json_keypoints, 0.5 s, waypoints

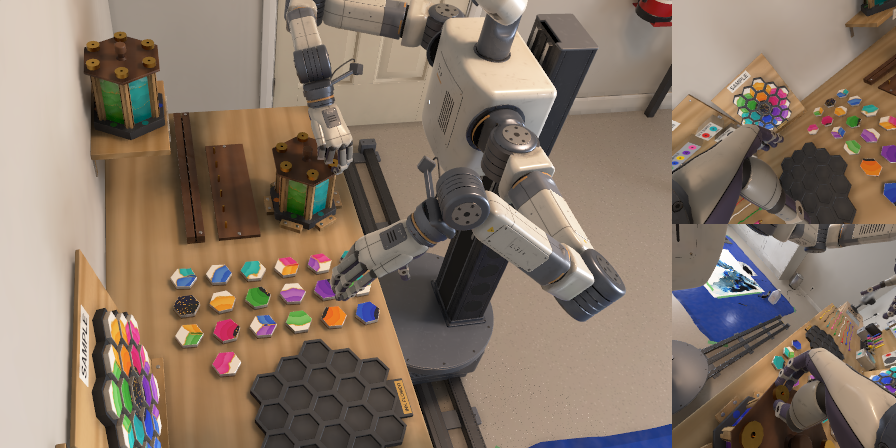R 386 66 162, -1 -1 -100, -31 95 0, 16, tips 12 32 123, 24 62 124, 6 64 124, -10 40 61, -21 39 55. L 429 498 308, 0 0 -100, -100 0 0, 96, tips 15 12 123, 21 -106 124, 4 -106 125, -13 -107 122, -28 -104 102. Base. Camera 723 1140 1197, -22 -64 -74, -97 21 11
{"right": {"points": [386.5, 66.9, 282.4, 391.6, 49.1, 162.5, 380.3, 83.3, 162.4], "thumb": [12.4, 31.7, 122.9], "index": [23.6, 61.6, 124.1], "middle": [5.8, 63.8, 124.0], "ring": [-9.6, 39.7, 60.9], "little": [-20.5, 39.1, 54.7]}, "left": {"points": [429.0, 498.5, 428.1, 371.0, 498.5, 308.1, 487.0, 498.4, 308.1], "thumb": [15.1, 12.0, 123.1], "index": [21.1, -105.7, 124.2], "middle": [4.0, -106.2, 125.3], "ring": [-12.5, -106.9, 121.5], "little": [-28.1, -104.4, 102.2]}, "base": [0.0, 0.0, 0.000]}

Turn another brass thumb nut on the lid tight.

{"right": {"points": [385.2, 67.1, 283.3, 383.0, 56.9, 163.3, 387.5, 77.5, 163.3], "thumb": [19.8, 58.6, 112.6], "index": [21.2, 49.9, 120.1], "middle": [5.6, 51.0, 118.9], "ring": [-9.5, 40.7, 57.6], "little": [-20.8, 39.8, 52.1]}, "left": {"points": [428.4, 499.2, 428.0, 370.4, 499.2, 308.0, 486.4, 499.2, 308.0]}}
